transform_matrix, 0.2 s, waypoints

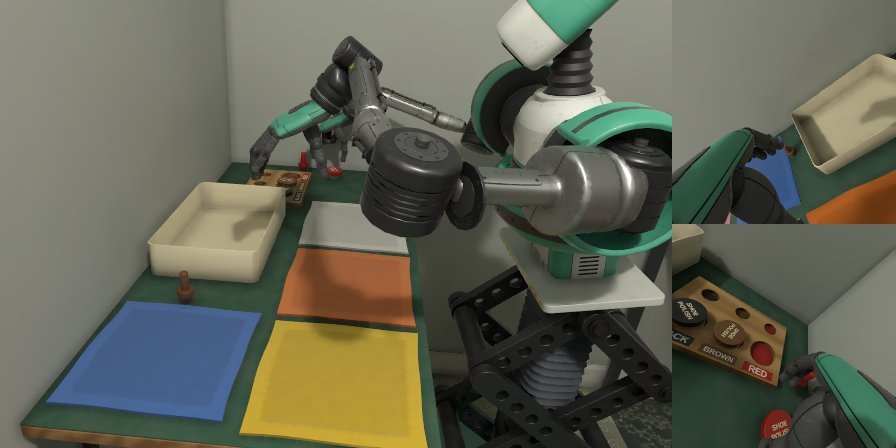R 446 -614 82, 0 0 -100, 96 -27 0, 71, tips 15 4 124, 23 89 126, 7 90 125, -10 40 66, -22 39 59. L 496 -25 244, 0 0 -100, -100 0 0, 96, tips 15 12 123, 21 -106 124, 4 -106 125, -13 -107 122, -28 -104 102. Base. Camera 409 823 557, 0 -90 -44, -100 -3 4
right matrix: 0.269 0.963 -0.003 0.446 0.963 -0.269 0.002 -0.614 0.001 -0.003 -1.000 0.082; gripper: 0.071; thumb: 0.015 0.004 0.124; index: 0.023 0.089 0.126; middle: 0.007 0.090 0.125; ring: -0.010 0.040 0.066; little: -0.022 0.039 0.059
left matrix: 0.001 -1.000 -0.001 0.496 -1.000 -0.001 0.000 -0.025 0.000 0.001 -1.000 0.244; gripper: 0.096; thumb: 0.015 0.012 0.123; index: 0.021 -0.106 0.124; middle: 0.004 -0.106 0.125; ring: -0.013 -0.107 0.122; little: -0.028 -0.104 0.102
base: 0.000 0.000 0.000

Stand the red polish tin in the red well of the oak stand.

right matrix: 0.259 0.966 -0.008 0.433 0.966 -0.259 0.002 -0.636 -0.001 -0.008 -1.000 0.065; index: 0.023 0.090 0.125; middle: 0.006 0.090 0.125; little: -0.021 0.039 0.059
